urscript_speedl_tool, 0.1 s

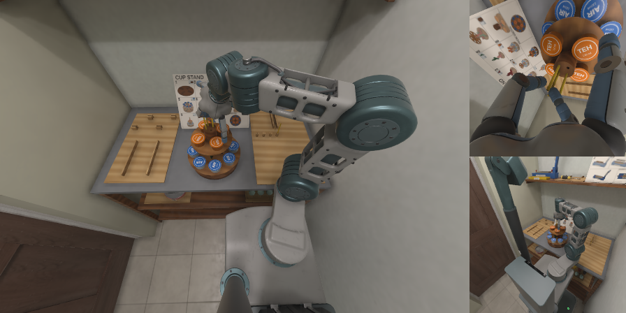R -87 407 461, -27 84 47, -87 -1 -49, 13, tips 0 -16 158, 114 0 146, 0 15 158, -114 0 146. Base. Camera 729, 0 84 54, 100 0 0

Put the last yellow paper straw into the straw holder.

speedl(in_tool([-0.005, 0.000, -0.009, 0.00, 0.00, 0.00]), a=5)
rq_move(235)
set_thumb([0.000, 0.000, 0.000])
set_index([0.039, 0.000, -0.033])
set_middle([0.000, 0.000, 0.000])
set_ring([0.000, 0.000, 0.000])
set_base([0.000, 0.000, 0.00])
